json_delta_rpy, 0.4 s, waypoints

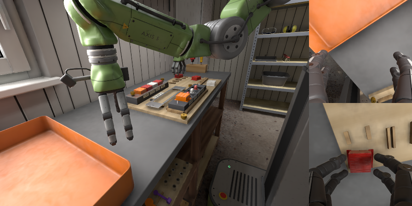R 622 -261 905, 0 0 -100, 22 98 0, 54, tips 19 -35 146, 18 35 146, -18 35 146, -18 -35 146. L 413 597 967, 0 0 -100, 83 -56 0, 126, tips 18 74 147, 18 -74 147, -18 -74 147, -18 74 147. Base. Camera 144 801 1152, 52 -75 -40, -83 -55 -6

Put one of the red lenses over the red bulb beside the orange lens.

{"right": {"position": {"x": -0.1, "y": 0.1, "z": -14.8}, "rotation": {"roll": 0.0, "pitch": 0.1, "yaw": 0.1}, "grip": 0.44, "thumb": {"thumb_x": 0.0, "thumb_y": -0.3, "thumb_z": 0.0}, "index": {"index_x": 0.0, "index_y": 0.6, "index_z": 0.0}, "middle": {"middle_x": 0.0, "middle_y": 0.1, "middle_z": 0.0}, "ring": {"ring_x": 0.0, "ring_y": -0.3, "ring_z": 0.0}}, "left": {"position": {"x": 0.2, "y": 0.2, "z": -0.1}}}
